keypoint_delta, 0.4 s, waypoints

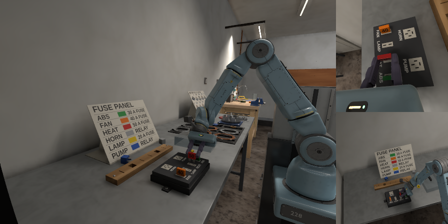R 87 247 586, -41 58 -70, -86 0 51, 27. Base. Camera 323, 0 16 99, 100 -2 0

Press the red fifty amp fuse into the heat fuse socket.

R501503499475500514523500487 B500500500
